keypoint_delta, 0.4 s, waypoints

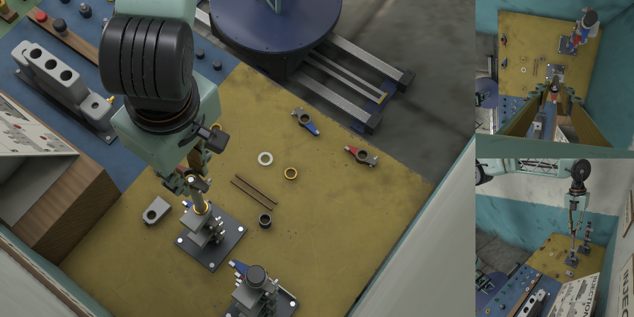R -129 867 354, -1 100 1, -61 0 -79, 30. Camera 1223, -5 91 40, 100 6 0

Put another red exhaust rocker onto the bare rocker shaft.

R502577500492500493502500505
